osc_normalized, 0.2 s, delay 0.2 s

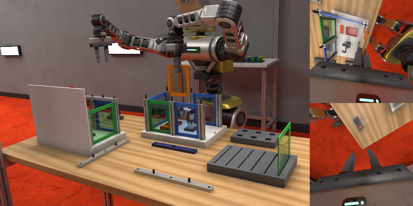R 380 -401 315, 0 0 -100, 100 -9 0, 39. L 268 60 274, 0 0 -100, -96 -27 0, 2. Base. Camera 1256 1076 477, -62 -75 -24, -76 65 -7

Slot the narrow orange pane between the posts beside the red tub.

[0.000, 0.000, 0.000, 0.000, 0.000, 0.000, 0.29, -0.002, -0.001, -0.198, 0.000, 0.000, 0.000, 1.00, 0.000, 0.000, 0.000]
